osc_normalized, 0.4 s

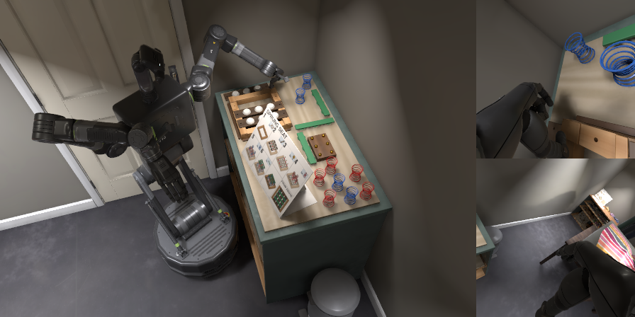R 397 -175 463, 0 0 -100, 100 0 0, 96, tips 15 -12 123, 21 106 124, 4 106 125, -13 107 122, -28 104 102. L -19 724 92, -20 -4 -98, 24 -97 0, 31, tips 16 -14 109, 16 -78 109, 6 -43 74, -10 -40 66, -22 -39 59. Base. Camera 1188 -463 1607, -50 36 -79, 66 75 -8

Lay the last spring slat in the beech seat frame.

[0.000, -0.001, 0.000, 0.000, 0.000, 0.000, -1.00, 0.000, 0.000, 0.000, 0.000, 0.000, 0.000, 0.000, 0.000, 0.000, 0.000, 0.000, 0.000, 0.000, 0.000, 0.000, -0.466, -0.184, -0.153, -0.020, 0.161, -0.257, 0.43, 0.002, -0.022, -0.010, 0.000, 0.012, -0.006, 0.000, 0.000, 0.000, 0.000, 0.000, 0.000, 0.000, 0.000, 0.000, 0.000, 0.000, 0.000]
